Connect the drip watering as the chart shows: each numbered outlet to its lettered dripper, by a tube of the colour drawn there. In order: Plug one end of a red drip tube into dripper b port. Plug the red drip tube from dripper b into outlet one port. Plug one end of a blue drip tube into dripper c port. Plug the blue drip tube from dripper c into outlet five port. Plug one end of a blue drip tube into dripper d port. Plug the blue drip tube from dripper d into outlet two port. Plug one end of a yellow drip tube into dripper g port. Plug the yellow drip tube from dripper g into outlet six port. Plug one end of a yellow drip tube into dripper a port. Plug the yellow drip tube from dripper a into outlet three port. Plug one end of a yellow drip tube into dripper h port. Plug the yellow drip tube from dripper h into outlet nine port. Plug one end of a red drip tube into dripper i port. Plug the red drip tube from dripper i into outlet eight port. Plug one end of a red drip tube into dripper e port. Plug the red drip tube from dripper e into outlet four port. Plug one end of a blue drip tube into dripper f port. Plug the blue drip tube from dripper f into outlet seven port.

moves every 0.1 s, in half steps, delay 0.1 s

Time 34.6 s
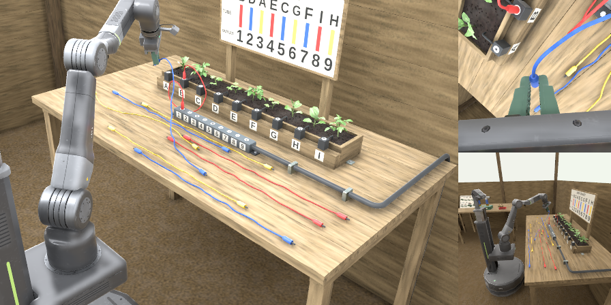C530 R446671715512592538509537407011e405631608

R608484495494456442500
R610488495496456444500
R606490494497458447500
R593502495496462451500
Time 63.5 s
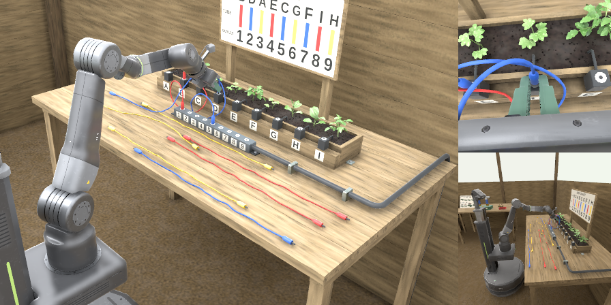C530 R498690696549571551572500431011e416627595

R501526498
R500524500
R501518498
R501508498
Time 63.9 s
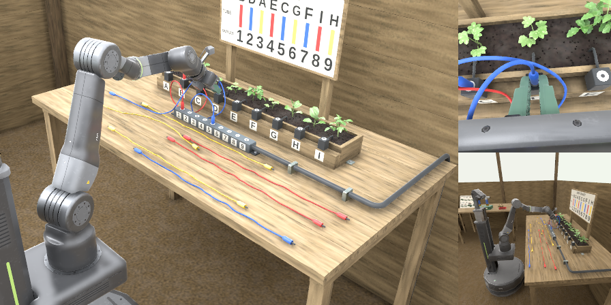C530 R498691696549570552572500431010e416627595

R501498498
R501496498
hold
hold
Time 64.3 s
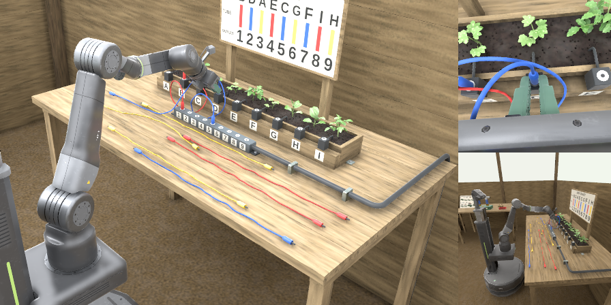C530 R498691696548572550572500431010e416627596

hold
hold
hold
hold
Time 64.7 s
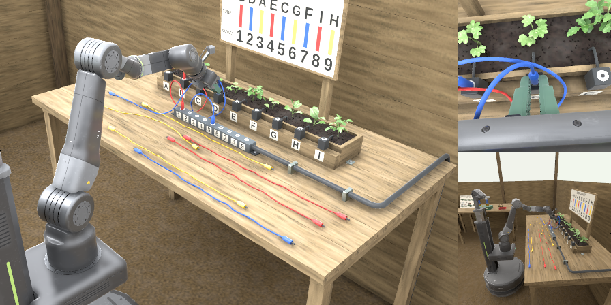C530 R498691696548572550572500431010e416627596

hold
hold
hold
hold
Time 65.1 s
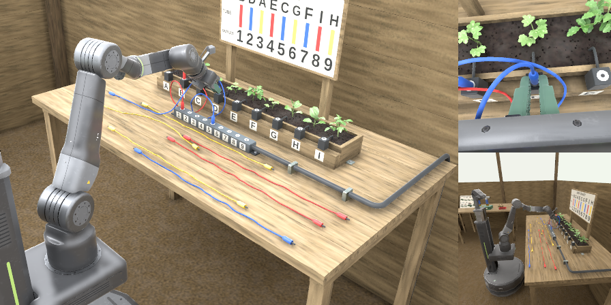C530 R498691696548572550572500431010e416627596

hold
hold
hold
hold
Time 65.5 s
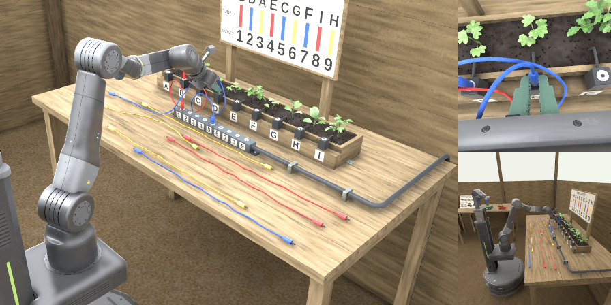C530 R498691696548572550572500431010e416627596

hold
hold
hold
hold
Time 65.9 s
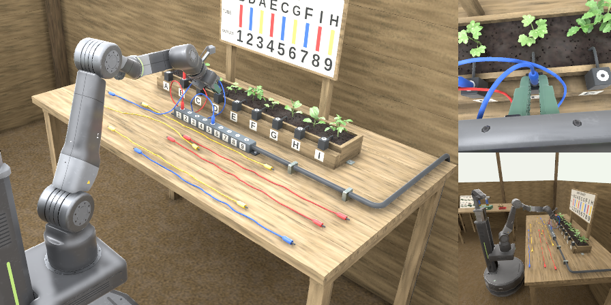C530 R498691696548572550572500431010e416627596

hold
hold
hold
hold
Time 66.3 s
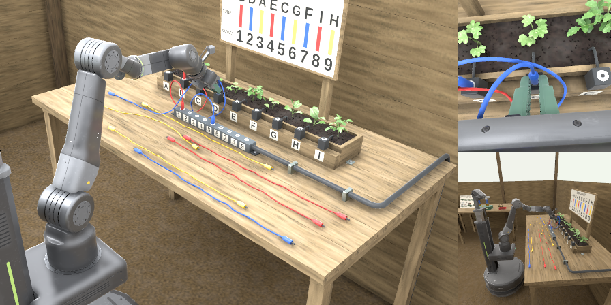C530 R498691696548572550572500431010e416627596

hold
hold
R499498498500500500500
hold
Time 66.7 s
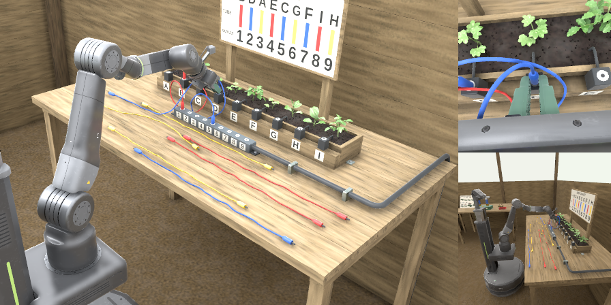C530 R498691696548572550572500431010e416627596

hold
hold
hold
R501498498500500500514
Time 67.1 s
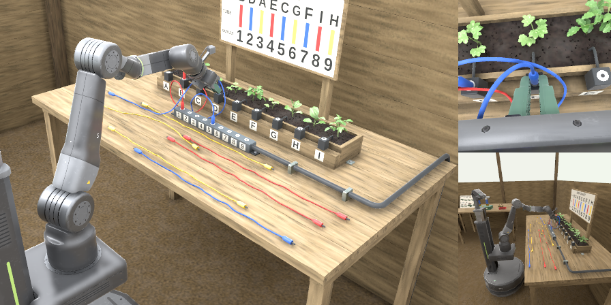C530 R498691696548572550572500431010e416627596

hold
hold
hold
R497496497
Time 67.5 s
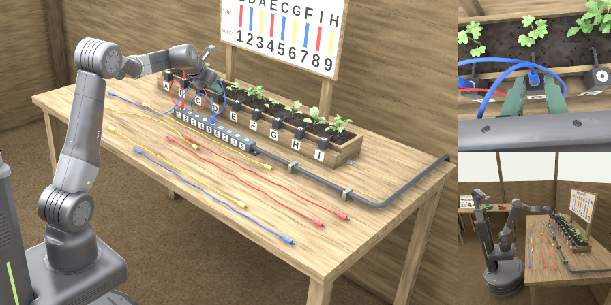C530 R498691696548572550572500431024e416627596

R494490492
R488480486502502499500
R480468477502502501500
R467456469500504506500
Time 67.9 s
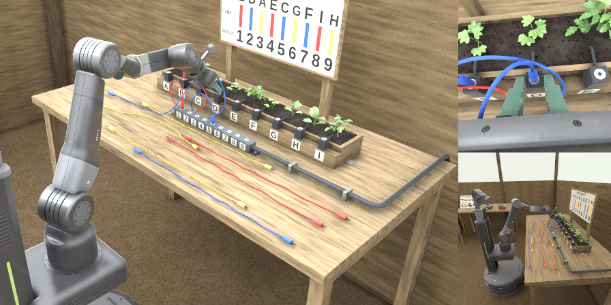C530 R496689695548572550572501430024e414625592

R453450467498508512500
R442452472498514520500
R432460482498520529500
R425474494499526539500
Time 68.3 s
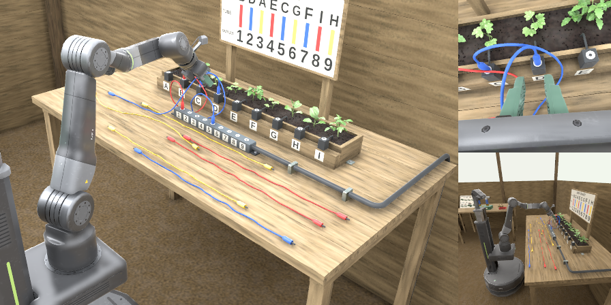C530 R484678688542579545564510424024e409622586

R417490511498532548500
R413504526497536553500
R408512535496538555500
R407514539495540557500
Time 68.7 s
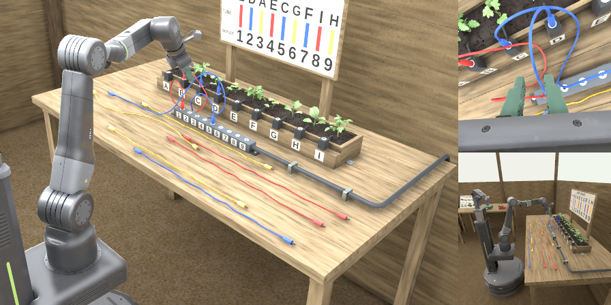C530 R469677692524590537540525412024e408624592

R407516539497540560500
R406520541497540560500
R404520540497540558500
R403522544497540558500
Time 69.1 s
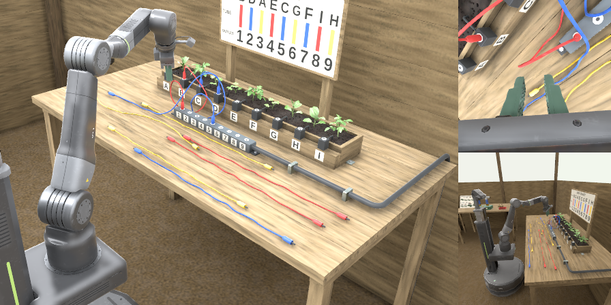C530 R449681700495595531500531405024e409628600

R401524543499538558500
R403528546499538558500
R403532546498538556500
R406536547499536552500
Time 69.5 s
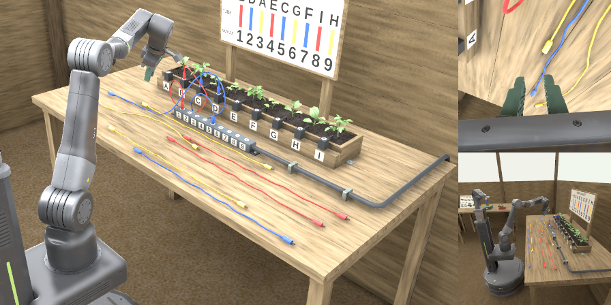C530 R428687710467588535463522410024e408630605

R410542544498532548500
R419544540499526539500
R433544534500520529500
R449538524501514519500
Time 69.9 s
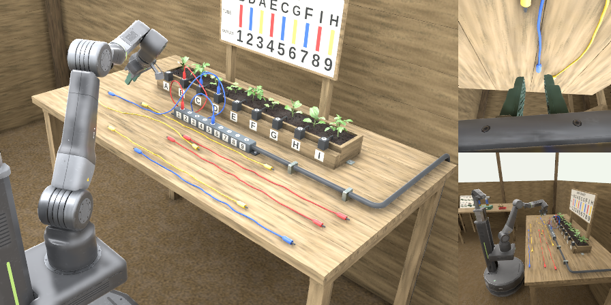C530 R410696719449575542440505420024e406632609

R466528517500508513500
R478518510500504508500
hold
hold
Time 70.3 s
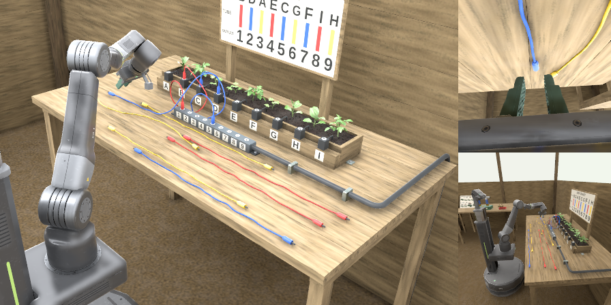C530 R403701723446571545436499423024e406633611

hold
hold
R495502503
R486508511
R475518520
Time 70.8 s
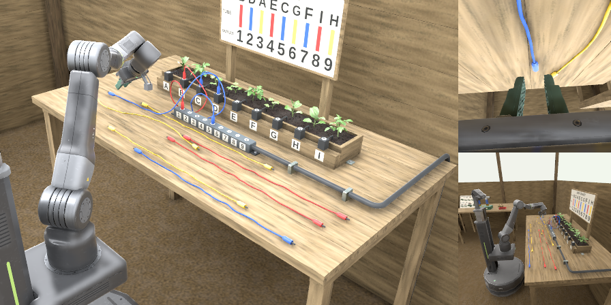C530 R403702723446571545436499423024e405634612

R467524526
R462530528502498501500
R465532527
R473530519
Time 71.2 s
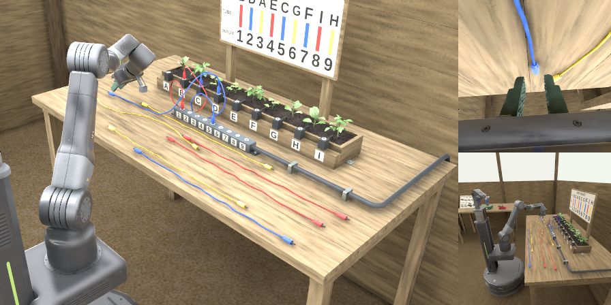C530 R396708729445571545436500423024e403638618

R481522513
R490516505
R495510503
hold
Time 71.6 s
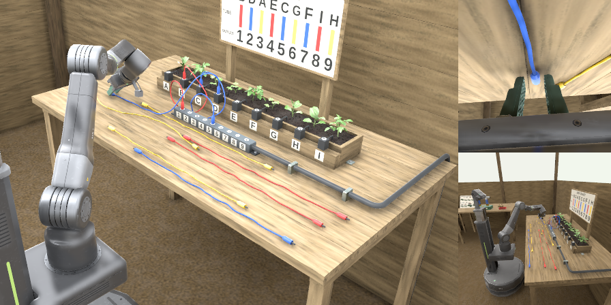C530 R392713732445571545436500423024e402639620

hold
R501498498501500498476
hold
R499498498500500500500
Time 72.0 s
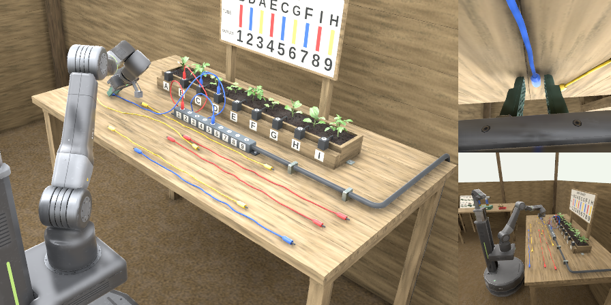C530 R392713732446571545436500423024e402639620

hold
hold
hold
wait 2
R504488495501498498500
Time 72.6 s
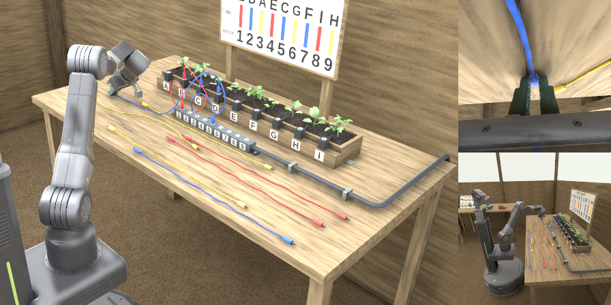C530 R392713732446571545436500423011e402639620

R507478492502496494500
R517464486502492488500
R525454480501488482500
R540442470500480471500
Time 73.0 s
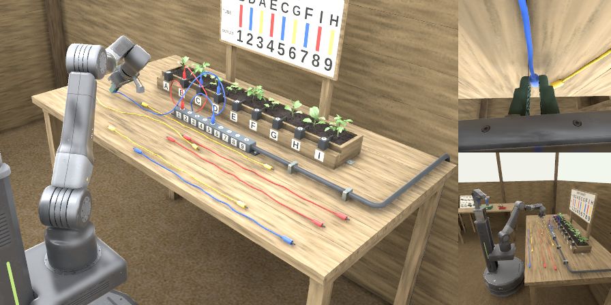C530 R396705729450576542443507418011e402637618

R553436462501474461500
R566432453504468453500
R576432448503464449500
R584434444502462444500
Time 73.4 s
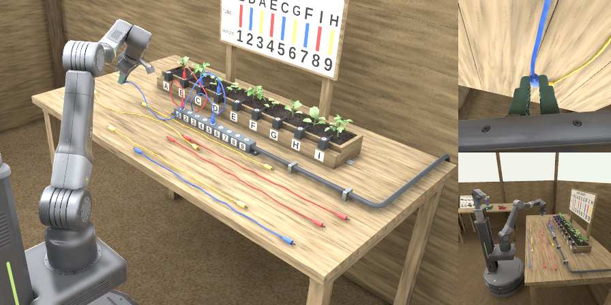C530 R409693721467588535465523409011e402633611

R588438443503462440500
R594444438503462440500
R599452436501460440500
R606464434501460440500
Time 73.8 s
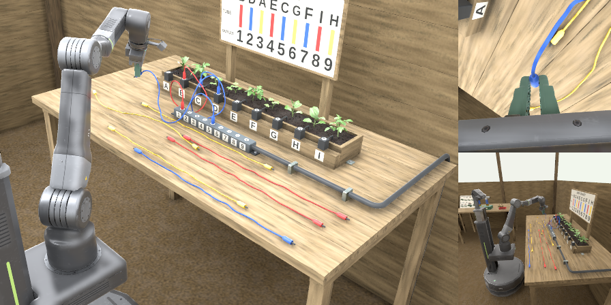C530 R428682709497595532504532405011e401628602

R611474431503462440500
R614480428503462442500
R616484426503462442500
R611490429503462442500
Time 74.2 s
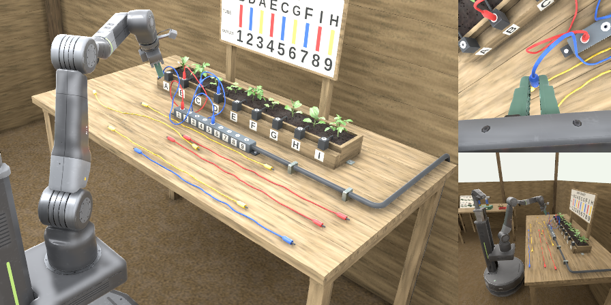C530 R452677695526589537543524413011e402621587

R604496431503464447500
R586514442503470455500
R566532453503476463500
R541552466500482471500
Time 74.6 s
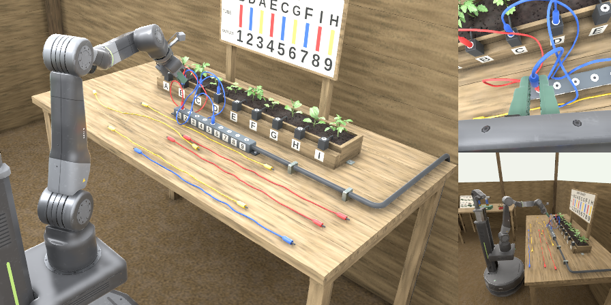C530 R470680683544576547567508426011e402618576

R524564476500488479500
R510568486502492488500
R502560492502496494500
R497544495
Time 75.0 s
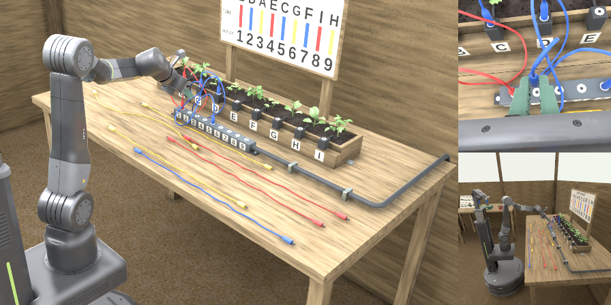C530 R474693680549571551572501431011e403618576

R497530497
R497514497
hold
hold
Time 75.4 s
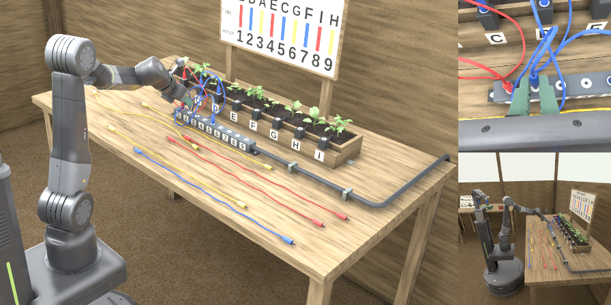C530 R473697679549571551572501431011e403619577

hold
R501506498
R501514498501500498500
R500516500
R500516500
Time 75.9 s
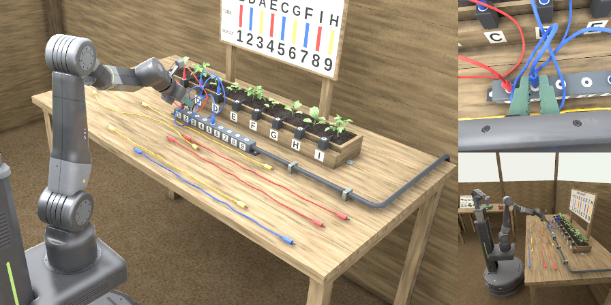C530 R473700679549571551572500431011e403619578

R501514498
R501514498
R499518498
R501522498498500501500
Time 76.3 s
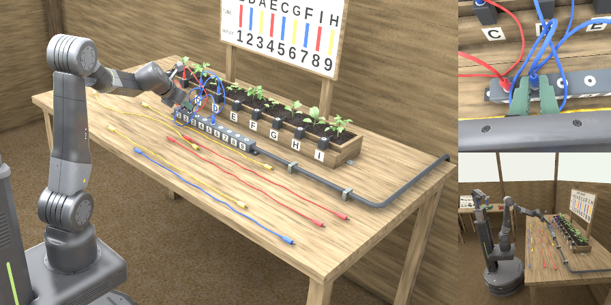C530 R473702680549570552572500431011e404619579

R501524498
R501526498
hold
hold
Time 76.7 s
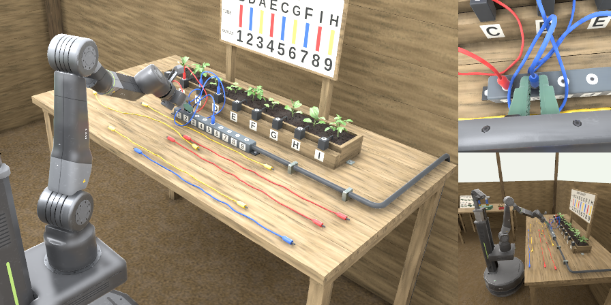C530 R473703680550569552572500431011e404619580

R501508498
R501498498
R501496498
hold
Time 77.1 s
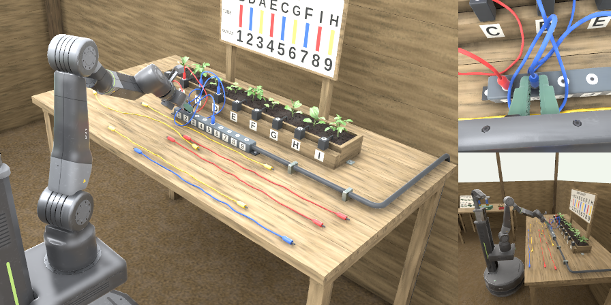C530 R473703680549571551572500431011e404619579

hold
R499496498500500500513
hold
hold
hold
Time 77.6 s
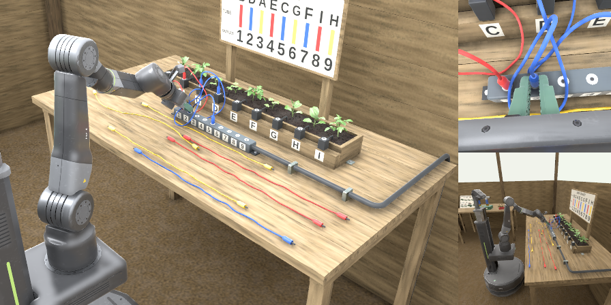C530 R473703680549571551572500431024e404619579

R501500498
R501500498
R497496495
R494490492
R486480485
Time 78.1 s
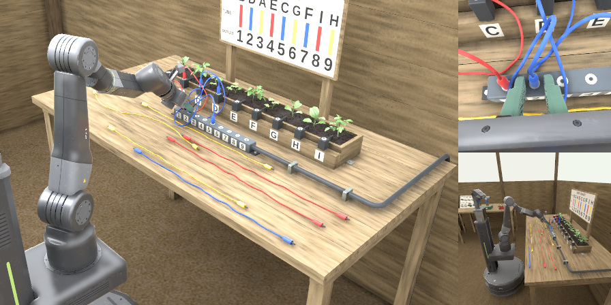C530 R473702679549571551572500431024e404619578

R476466474501502502500
R468454467500506508500
R460446465500510515500
R459446471499518525500
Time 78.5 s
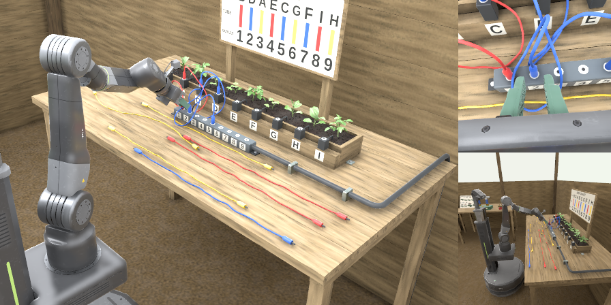C530 R468695674547573550570503429024e399617569

R461450476498524533500
R466458490499530544500
R469470505499536552500
R474478517497540558500
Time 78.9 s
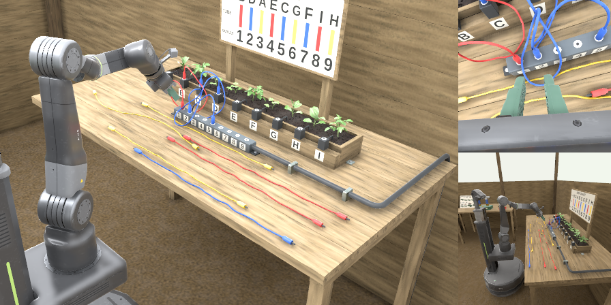C530 R459684670532586540548522415024e398616566

R477484522499542560500
R478486525499542560500
R478488525499542560500
R477492527499542560500
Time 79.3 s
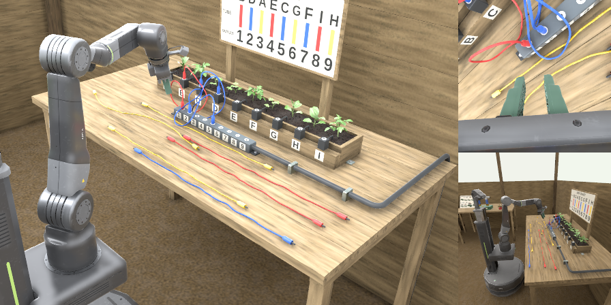C530 R454681675508594534513533406024e403619577

R477494527499542560500
R477498529501542561500
R476502530501542561500
R476510532499540558500
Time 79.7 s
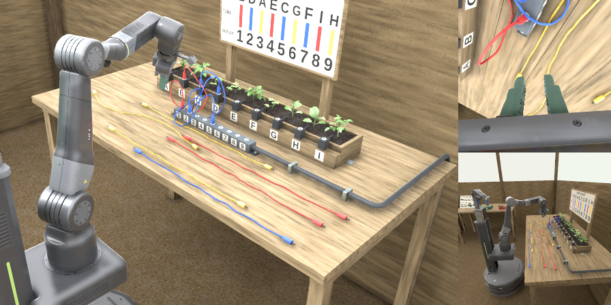C530 R449681681477590536469528409024e410622585

R476522537499536552500
R475538541501532546500
R474552544501526540500
R477560543500520529500
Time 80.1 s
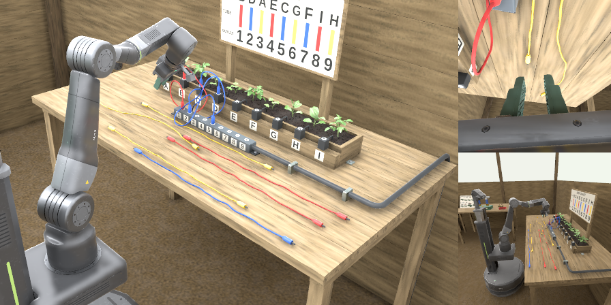C530 R444687689455578544440510421024e415625591

R479562542501514519500
R482552532500510513500
R487538521502506509500
R493522510
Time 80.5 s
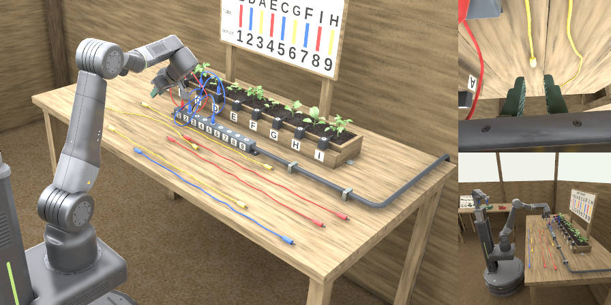C530 R440699698449572548432500427024e418628597

R497508503
hold
hold
hold
R494504505
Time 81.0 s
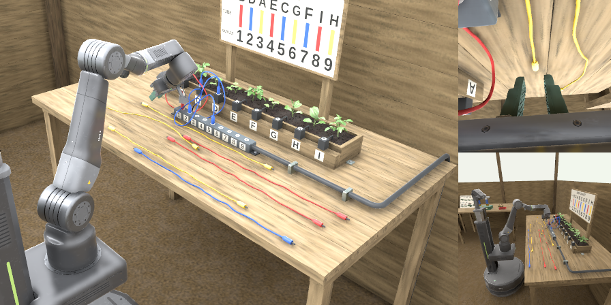C530 R439701699449571549431500427024e418628598

R486510511
R475518520500502500500
R469524528
R466530531
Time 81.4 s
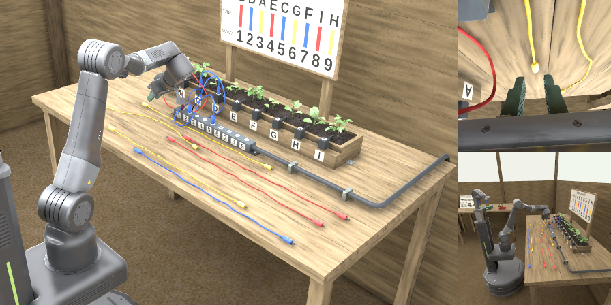C530 R435705703449571549431500428024e417629601

R468532530
R474530524
R483526516
R491516508
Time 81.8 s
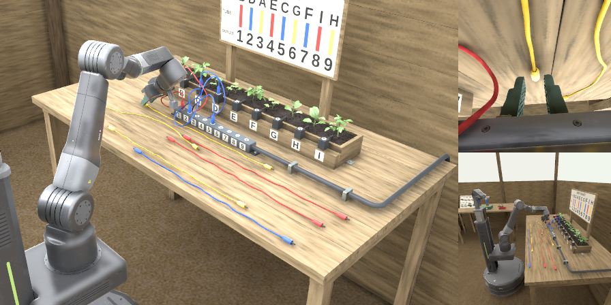C530 R429712709449571549431500428024e416632606

R495510503
hold
hold
R501498498500500500476
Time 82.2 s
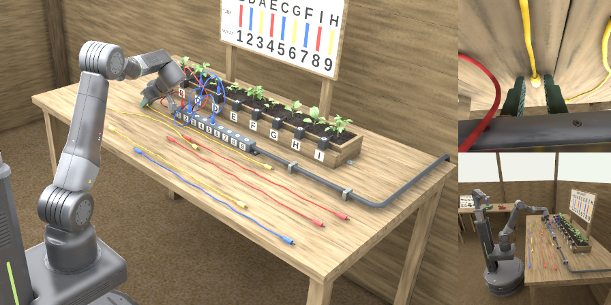C530 R429713709449571549431500428024e416632606

hold
hold
hold
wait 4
R497490491
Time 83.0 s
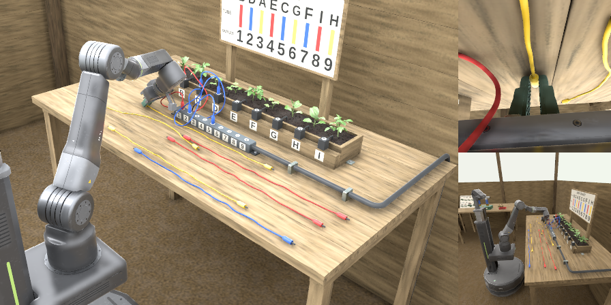C530 R429713709449571549431500428010e416632606

R493482483499498496500
R484470470501492490500
R478464454501488484500
R475458432500482473500
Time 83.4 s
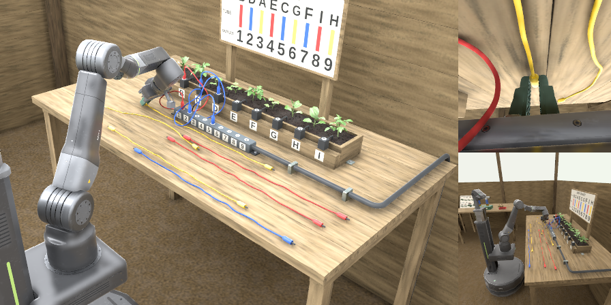C530 R427709705451573548433504426010e412628600

R472456412500474465500
R476456393501468456500
R484458380500464450500
R496458374499464448500
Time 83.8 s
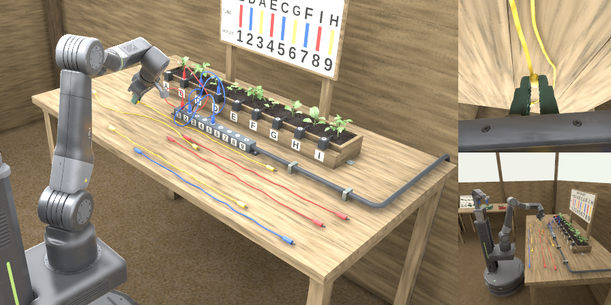C530 R422700686465584540452521415010e402619579

R511456372499464448500
R532456378498464449500
R552454388500466452500
R574458401498470458500
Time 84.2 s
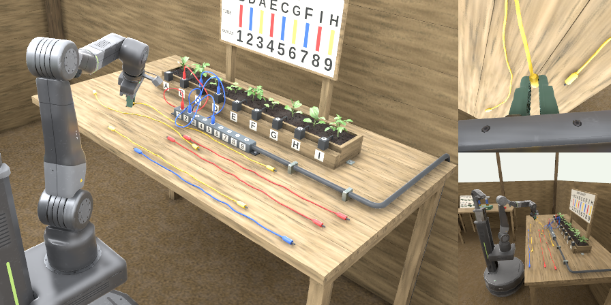C530 R426691660489593535487533407010e394616554

R590460410499474460500
R607464423498476464500
R619466431500478466500
R627470438499480468500
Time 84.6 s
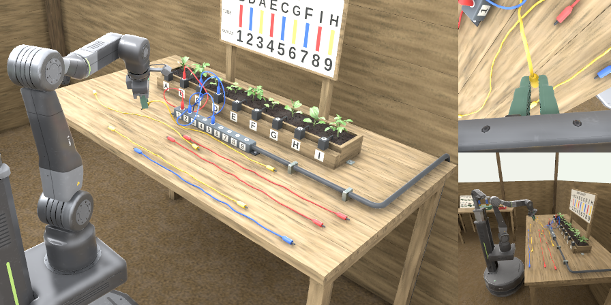C530 R445683642508594535515533407010e390616545

R630470443499480468500
R630472458499480468500
R631472473501482469500
R634476490500482473500
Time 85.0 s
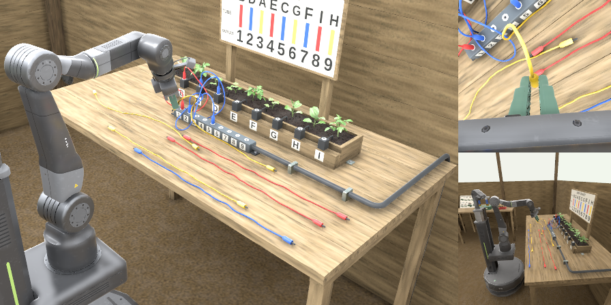C530 R472677631522590537535528411010e391616549

R636478505499484475500
R639482523501484475500
R640482534501484475500
R639484538501486475500
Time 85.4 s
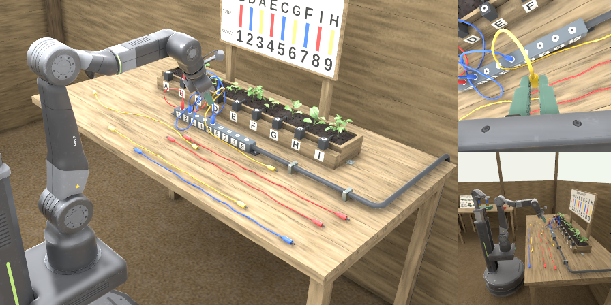C530 R500672633533585541551521416010e405616562

R638484541501486475500
R638484541503486478500
R634486540503486478500
R619498534503486478500
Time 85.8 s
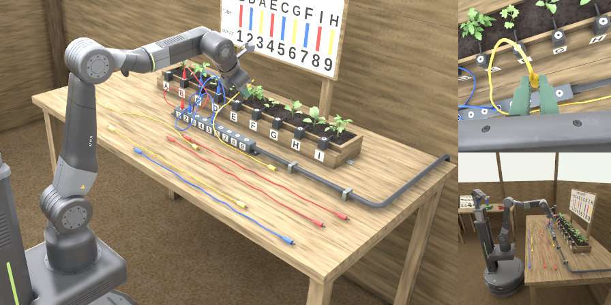C530 R529669642541579545562512423010e424622575

R600514528502488480500
R578532519501490484500
R552548514502492486500
R527556506502494488500
